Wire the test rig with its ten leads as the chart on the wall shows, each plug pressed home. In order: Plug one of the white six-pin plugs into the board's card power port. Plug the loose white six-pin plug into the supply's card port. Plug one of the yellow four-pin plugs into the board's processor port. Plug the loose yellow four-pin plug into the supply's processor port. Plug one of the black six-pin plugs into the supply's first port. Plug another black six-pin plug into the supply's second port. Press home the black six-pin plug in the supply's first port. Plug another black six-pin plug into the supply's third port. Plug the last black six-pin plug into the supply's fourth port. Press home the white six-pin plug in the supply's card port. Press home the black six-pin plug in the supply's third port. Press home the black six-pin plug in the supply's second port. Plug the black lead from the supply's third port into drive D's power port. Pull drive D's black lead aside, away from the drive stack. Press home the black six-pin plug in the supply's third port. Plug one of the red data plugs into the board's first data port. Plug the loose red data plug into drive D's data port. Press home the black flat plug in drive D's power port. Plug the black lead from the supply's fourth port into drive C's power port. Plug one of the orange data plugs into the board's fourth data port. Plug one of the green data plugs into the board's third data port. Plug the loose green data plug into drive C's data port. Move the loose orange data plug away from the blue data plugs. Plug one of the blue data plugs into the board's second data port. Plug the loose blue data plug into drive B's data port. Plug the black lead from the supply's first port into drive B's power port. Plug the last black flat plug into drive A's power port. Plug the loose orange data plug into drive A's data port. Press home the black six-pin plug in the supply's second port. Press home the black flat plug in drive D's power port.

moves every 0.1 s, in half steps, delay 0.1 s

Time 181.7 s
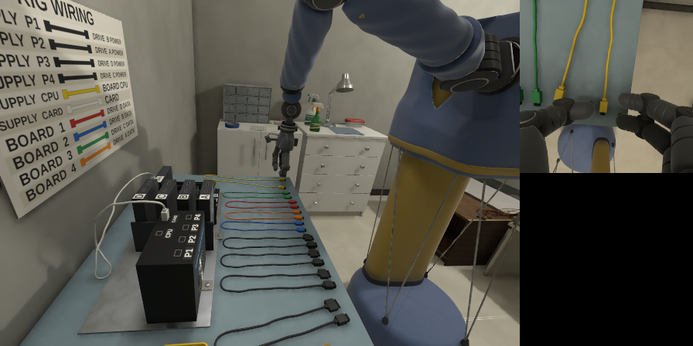C524 R525597479494600500488500599026t500475658i515523660m485523660e526455387

Rt500500501i500501501m500501501
hold
R501498501
hold
Ri500501500
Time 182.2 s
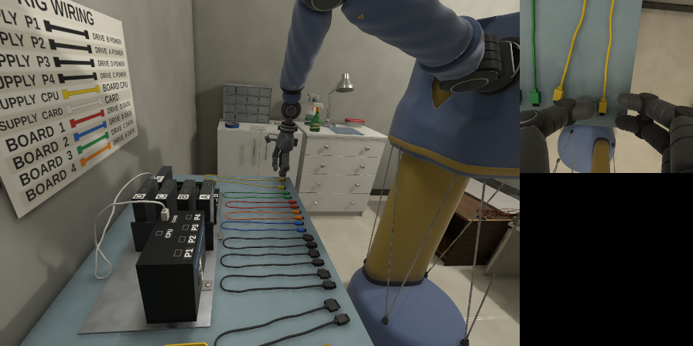C524 R525597479494600500488500599024t500476658i515522660m485523660e526455387

R506514500i500500501m500499500
R511544497499500499500i500499500
R509552497i500499500
R500536500
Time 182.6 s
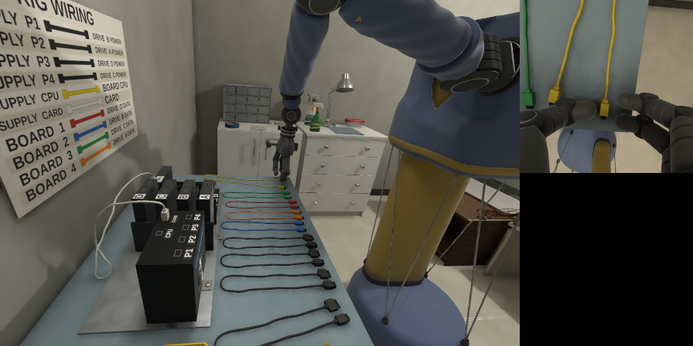C524 R526604479495600499488500599024t500476658i515522660m485522660e525457389

R500516500
Ri500501500m500501501
Rm500502502
Rt500500501
